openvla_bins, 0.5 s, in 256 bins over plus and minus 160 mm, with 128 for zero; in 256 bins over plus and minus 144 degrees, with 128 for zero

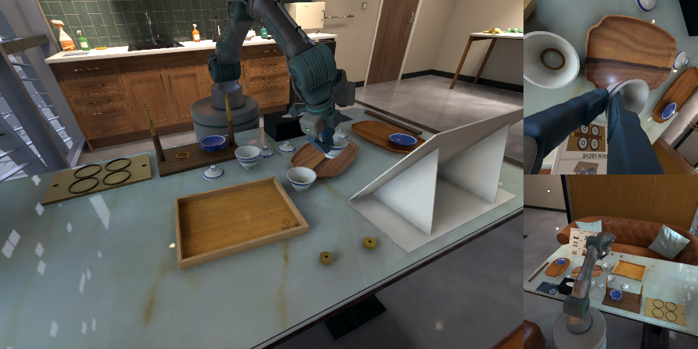R 189 -82 691, 33 57 75, 62 -73 28, 5. Base. Camera 1187, -3 -83 -56

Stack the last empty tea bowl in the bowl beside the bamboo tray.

56 154 94 127 128 129 0 128 128 128
